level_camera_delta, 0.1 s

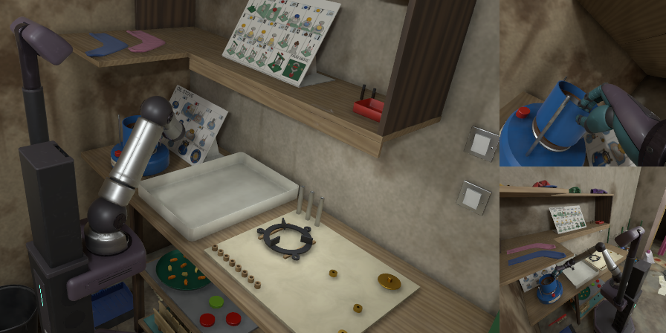R -364 813 1793, -39 77 51, -42 -64 65, 1, tips 15 39 124, 24 55 125, 6 55 125, -10 42 56, -22 42 51. Base. Camera 1008, 4 46 88, 100 -9 0

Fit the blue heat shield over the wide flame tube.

R500503500501500500499t505520492i498492497m499489494r500500500l501500500
